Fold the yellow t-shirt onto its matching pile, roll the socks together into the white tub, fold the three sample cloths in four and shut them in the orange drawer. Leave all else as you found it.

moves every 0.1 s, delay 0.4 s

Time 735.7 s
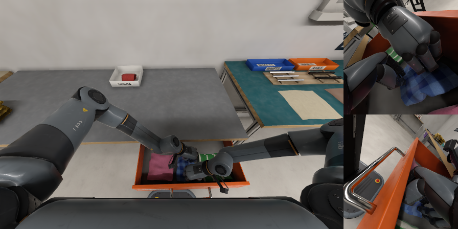C552 R533673276500600500400500499006t516534624i524556625m506556624r487555621e620564281 L531674298501600500400501500003t516465625i524444625m506445625r487449621e442566309 E500552

Rt501508498i500497499m500499499 Lt501481495i499511497m500503498
R501502499t502515496i500495498m500499498 Lt502479493i499513495m500505497
Rt503521494i499492497m500498498 Li499513495
Rt503521493i499490496m500496498
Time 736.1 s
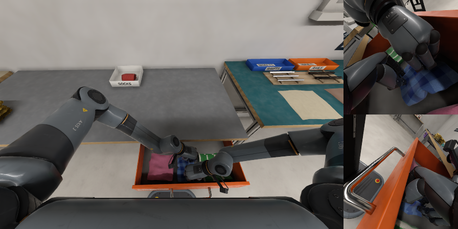C552 R533673277500600500400500499001t516534625i524552625m506552625r487550622e620564281 L531674298501600500400501500002t517465624i524445625m506448625r487452621e442566309 E500552

Ri499490496 L498503500
hold
hold
hold
hold
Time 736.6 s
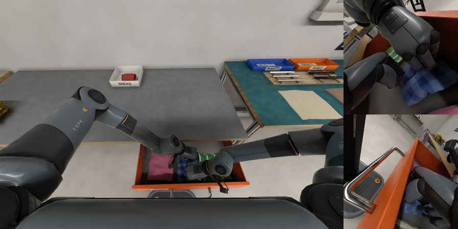C552 R533673276500600500400500499000t516535624i524551625m506552625r487549622e620564281 L531674298501600499400501500000t516462624i524445626m506447625r487452621e442566309 E500552

hold
hold
hold
R500503500
hold
R501502499
hold
R500502499
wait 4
R500497500 L498498501501500501500
R499492500 L497493502
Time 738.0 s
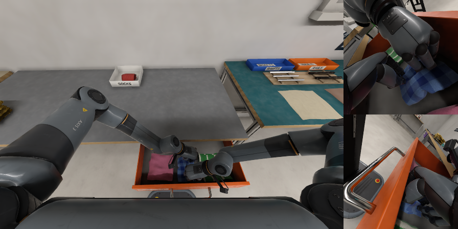C552 R533673276500600500400500499000t516536624i524551625m506553625r487549622e620564280 L531674298501600499400501500000t516462624i524445626m506447625r487452621e442566309 E500552

R498487500500501501500 L497489502
R497485500 L497486501500500501500
R495484500 L496485502
R494484500 L495485502
R494485500 L493486501
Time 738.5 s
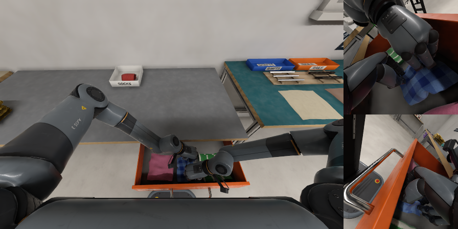C552 R532670276500600500400500499000t516536624i524551625m506553625r487549621e620563280 L530672298500600500400500500000t516462624i524445626m506447625r487452621e442564309 E500552

R493486500 L492487501
R491486500e500496502 L492488501
R491487500e497497504 L491489501
R490488500 L490489501
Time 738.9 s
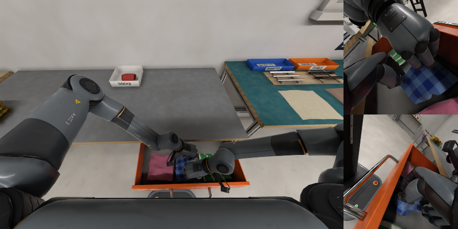C552 R530663277499600500400499500000t516536624i524551625m506553625r487549622e622561278 L529665299500600500400500500000t516462624i524445626m506447625r487452621e441557311 E500552

R490489501 L490490501
R491491500 L492492500
R493493501e500505498 L493494501
R496497500 L496497500
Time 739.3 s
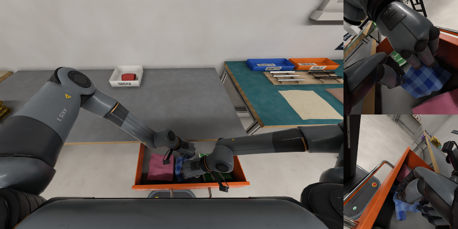C552 R527658277500600500400500500000t516536624i524551625m506553625r487549622e623559278 L525660299500600500400500500000t516462624i524445626m506447625r487452621e438552311 E500552

hold
hold
hold
hold
